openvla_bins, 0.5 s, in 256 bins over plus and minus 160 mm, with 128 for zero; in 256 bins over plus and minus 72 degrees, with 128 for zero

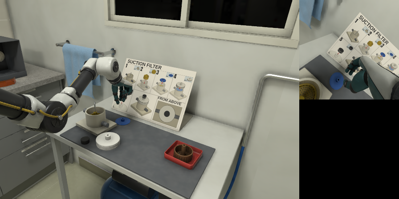R -142 3 1018, -4 90 43, 43 -37 82, 20, tips 15 29 124, 24 65 125, 6 64 125, -10 40 66, -21 39 60. Base. Camera 568, 4 -91 -42

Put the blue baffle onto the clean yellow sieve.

133 171 151 126 144 136 55 128 128 128 128 128 128 128 128 128 128 128 128 128 128 128 128 128 128
